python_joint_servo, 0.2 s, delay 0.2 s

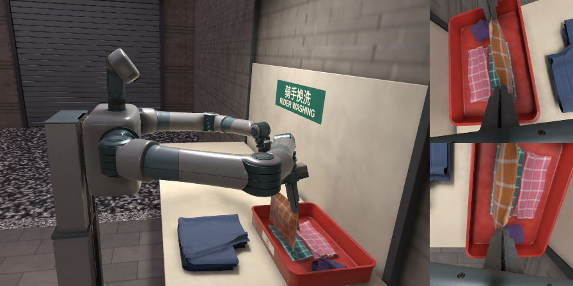R joints 92 34 -92 95 -104 89 -27, 699 -206 219, 22 -14 -96, 97 0 23, 3. L joints 83 23 -81 90 -99 70 -26, 699 -17 219, 21 -38 -90, -98 0 -22, 2. Torso joints 752. Base. Camera 169 -1130 775, 21 93 -29, 98 -21 4
right.servo_j([1.605, 0.587, -1.611, 1.657, -1.814, 1.558, -0.480])
right.gripper.move(0.003)
left.servo_j([1.455, 0.395, -1.422, 1.567, -1.722, 1.229, -0.449])
left.gripper.move(0.002)
torso.move(0.752)
base.move(0.000, 0.000, 0.000)

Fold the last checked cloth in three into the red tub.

right.servo_j([1.599, 0.594, -1.613, 1.677, -1.821, 1.556, -0.465])
right.gripper.move(0.000)
left.servo_j([1.451, 0.402, -1.431, 1.593, -1.743, 1.225, -0.429])
left.gripper.move(0.000)
